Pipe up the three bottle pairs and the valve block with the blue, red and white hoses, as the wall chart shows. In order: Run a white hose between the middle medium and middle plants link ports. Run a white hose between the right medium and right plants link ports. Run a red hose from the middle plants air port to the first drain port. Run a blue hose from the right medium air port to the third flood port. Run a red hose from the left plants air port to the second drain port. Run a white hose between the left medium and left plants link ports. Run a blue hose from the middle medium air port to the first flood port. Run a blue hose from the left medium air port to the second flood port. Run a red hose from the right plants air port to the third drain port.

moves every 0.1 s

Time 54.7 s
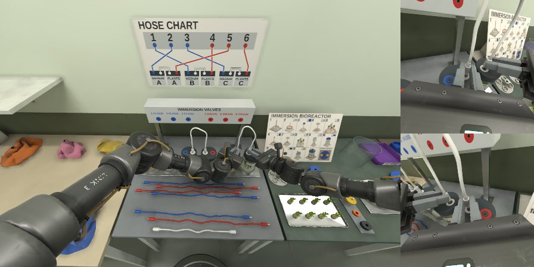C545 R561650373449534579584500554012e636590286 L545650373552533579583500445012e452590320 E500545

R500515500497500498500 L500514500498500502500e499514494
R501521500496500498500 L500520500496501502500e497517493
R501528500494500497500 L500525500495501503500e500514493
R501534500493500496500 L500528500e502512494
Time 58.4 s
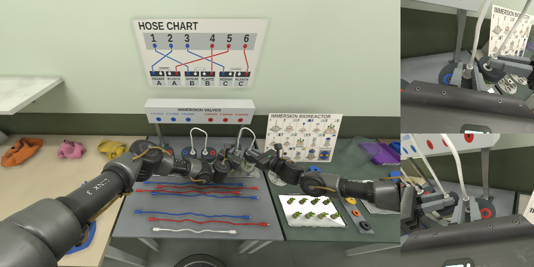C545 R561650373450534580585500553012e635590286 L546654375552534579583500445021e453595318 E500545

hold
R499508501
hold
hold
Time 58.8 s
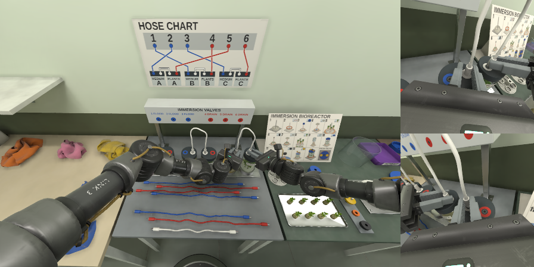C545 R561652373449534579584500554012e635590286 L546654375552534579583500445021e453595318 E500545

R498511501498500499500
R498516501497500498500
R498521501496500498500
R499526501495500497500
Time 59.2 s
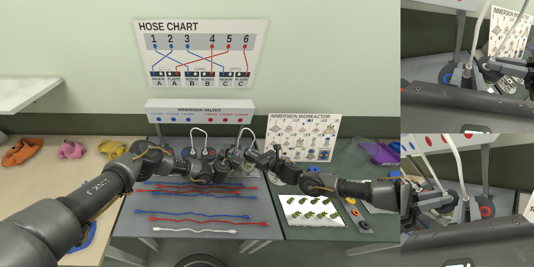C545 R561652374450534579584500554012e635591287 L546654375552534579583500445021e453596319 E500545

R499527501
hold
hold
R499522501
R499515501496499498500
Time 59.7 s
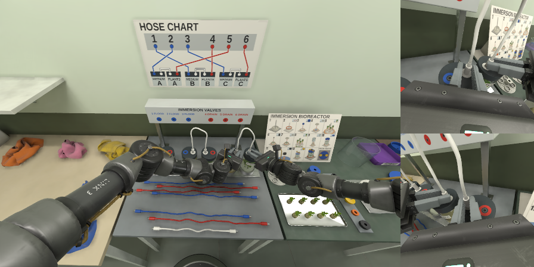C545 R561653374450534579585500553012e634592287 L546654375552533579583500445021e453596319 E500545

R499508501498499499500
R499501501499500500500
R499496501500500501500
R499495501
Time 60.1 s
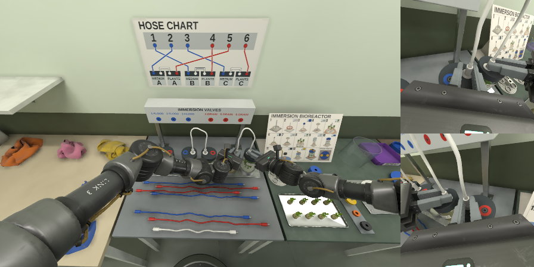C545 R561653372450535579585500553012e635591285 L546654374552534578583500445021e453595317 E500545

R499494500 L500500500
hold
R499494500502500501500
hold
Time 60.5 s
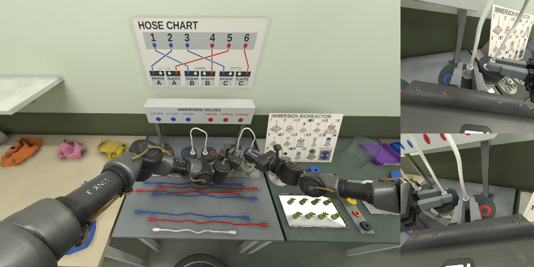C545 R561653372450536579584500554012e635591284 L546654374552534578584500445021e453595317 E500545

hold
R499494500
R499494500502500501510
R499494500502500501509
hold
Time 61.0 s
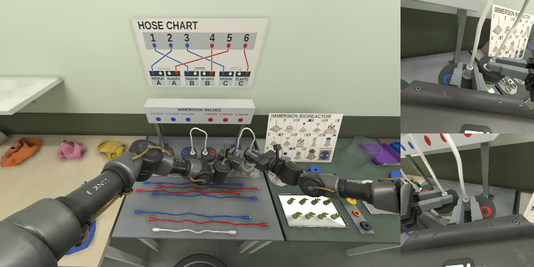C545 R560651373449534579584500554022e635591284 L546654374552534579584500445021e452595317 E500545

hold
R500505497
Re499499503
R503501494 L497499496
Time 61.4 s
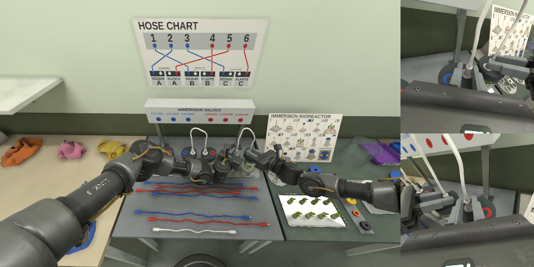C545 R561651373449533579584500554021e635591285 L546654374552534578583500445021e453595317 E500545

R509495485499499499500 L490494486
R515492474499499498500 L483490476499501502500e480488510
R518490468498498496500 L480488469498502503500e476484512
R519490464497497495500 L479488467498503505500e475482512
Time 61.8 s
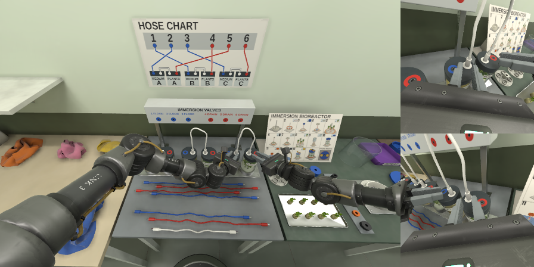C545 R565649365449536578584499555021e641586279 L541651367552536577583501444021e446592320 E500545

R520490464496495493500 L478489464497505507500e473483511
R519491462495493491500 L475490464495507510500e468483510
R516492462493492488500 L471491463493508513500e462485507
R510495465492491486500 L464493466492509515500e457488504
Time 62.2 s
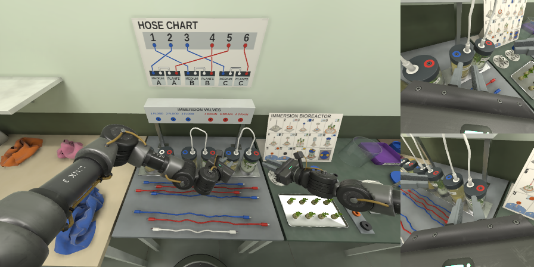C545 R573645348448549570578492562021e649576269 L530647351553549569577508436021e434585324 E500545

R503497471491490485500 L458495471492510516500e455488502
R496501477491489484500 L453499478492511516500e457485501
R491502482490489484500 L451502483491511516500e463479502
R488504485490489484500 L448504487491510517500e469473503
